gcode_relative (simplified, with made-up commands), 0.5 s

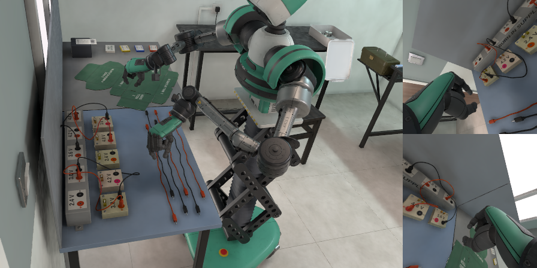R 491 -200 234, 6 -38 -92, 94 -29 18, 10, tips 15 29 125, 15 65 126, 6 43 74, -10 40 66, -21 39 59. L 456 225 197, 2 34 -94, -99 -13 -7, 10, tips 15 -29 124, 15 -65 125, 7 -43 74, -10 -40 66, -22 -39 60. Base. Camera 677 1140 972, -29 -76 -58, -95 28 12

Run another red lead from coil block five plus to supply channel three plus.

T1 G91 G1 X-54.8 Y7.5 Z-75.7 A-15.4 B8.7 C6.3 S9.5
T2 G91 G1 X-31.6 Y78.2 Z-61.3 A16.9 B3.3 C-2.2 S10.0
